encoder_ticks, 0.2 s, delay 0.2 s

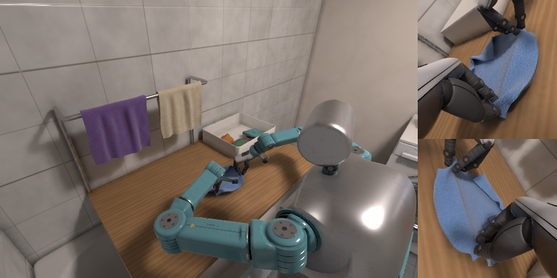R joints 93 47 -86 117 59 -58 39, 530 -111 44, 2 2 -100, 79 61 3, 1, tips 15 34 125, 21 50 125, 5 51 126. L joints 91 38 -84 113 58 -60 37, 531 59 44, 2 -2 -100, -74 67 -3, 3, tips 15 -33 126, 21 -52 126, 4 -52 127. Torso joints 185. Base. Camera 4 574 762, 64 -57 -51, -67 -74 -1
3106,2583,1073,3380,2716,1386,2489,1,15,34,125,21,50,125,5,51,126,3089,2482,1097,3333,2710,1362,2471,3,15,-33,126,21,-52,126,4,-52,127,185,0,0,2048

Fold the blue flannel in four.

3172,2572,1118,3358,2805,1338,2451,0,16,48,121,20,42,123,5,47,124,3157,2473,1138,3310,2797,1319,2435,0,16,-49,122,20,-43,123,4,-45,124,185,0,0,2048
